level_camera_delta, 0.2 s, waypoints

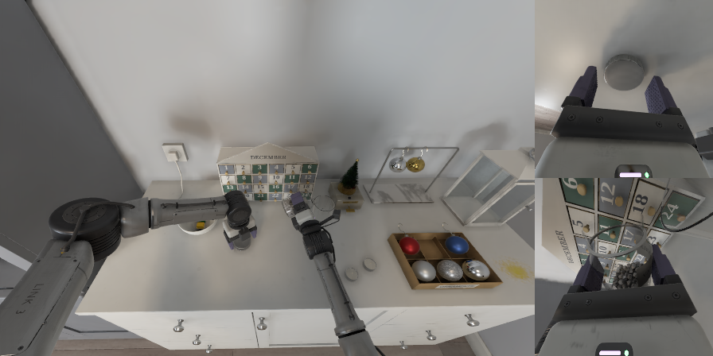R 119 572 484, -19 0 98, 42 90 8, 71. L -91 638 378, 0 100 0, 86 0 51, 76. Base. Camera 1523, 0 68 73, 100 0 0

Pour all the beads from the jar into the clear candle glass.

R508492502497500517490 L494459497500500500500
